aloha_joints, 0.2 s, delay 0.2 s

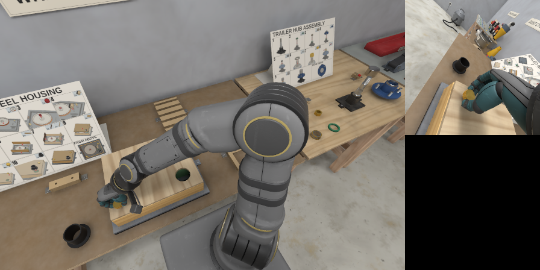R joints 48 17 89 137 13 11 -45, 302 270 904, 0 0 -100, 36 93 0, 21, tips 12 23 104, 17 57 105, 3 54 104. Torso joints 517. Base. Camera 9 128 1484, 57 -26 -78, -41 -91 0
[0.833, 0.293, 1.545, 2.388, 0.230, 0.195, -0.794, 0.26, 0.012, 0.023, 0.104, 0.017, 0.057, 0.105, 0.003, 0.054, 0.104, 0.517, 0.000, 0.000, 0.000]

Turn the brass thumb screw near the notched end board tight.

[0.574, 0.749, 1.334, 2.065, -0.135, 0.738, -1.310, 0.38, 0.013, 0.017, 0.104, 0.017, 0.061, 0.105, 0.004, 0.060, 0.105, 0.517, 0.000, 0.000, 0.000]
